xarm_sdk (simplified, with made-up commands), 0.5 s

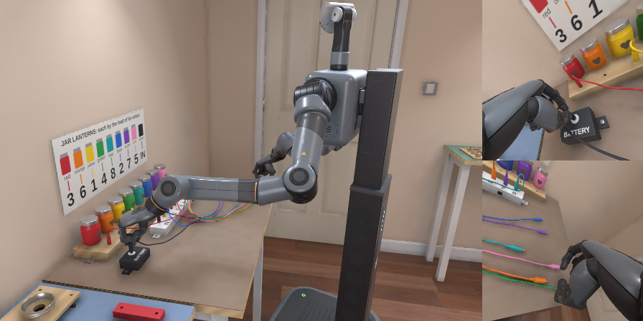R 337 -20 60, -1 0 -100, 97 -23 -1, 8, tips 17 29 108, 25 64 109, 6 44 75, -13 40 66. L 431 657 70, 11 8 -99, -79 -59 -14, 0, tips 25 -46 121, 25 -64 124, 6 -35 75, -12 -33 68. Base. Camera -283 1255 617, 48 -82 -31, -86 -50 1
right.set_servo_cartesian([336.6, -19.8, 60.1, -179.7, -0.1, 76.9])
right.set_gripper_position(68)
right.move_thumb(17.1, 29.4, 107.6)
right.move_index(25.5, 63.6, 109.1)
right.move_middle(5.6, 43.5, 74.5)
right.move_ring(-13.1, 40.1, 66.4)
left.set_servo_cartesian([431.0, 657.4, 70.0, -172.2, -0.1, -53.2])
left.set_gripper_position(0)
left.move_thumb(25.3, -45.6, 121.1)
left.move_index(25.0, -63.7, 124.0)
left.move_middle(5.6, -35.4, 74.8)
left.move_ring(-12.5, -33.3, 67.8)
base.move(0.0, 0.0, 0.0)

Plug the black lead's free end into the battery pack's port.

right.set_servo_cartesian([337.2, -19.0, 60.0, -179.6, 0.0, 77.0])
right.move_thumb(17.0, 29.8, 107.6)
right.move_index(25.1, 64.4, 108.4)
right.move_middle(5.6, 43.7, 74.2)
right.move_ring(-13.1, 40.1, 66.5)
left.set_servo_cartesian([428.6, 657.1, 57.4, -172.6, 0.0, -53.2])
left.move_thumb(26.4, -51.7, 119.2)
left.move_index(24.8, -54.6, 121.3)
left.move_middle(5.6, -35.5, 74.8)
left.move_ring(-12.8, -33.3, 67.9)
base.move(0.1, 0.0, 0.0)
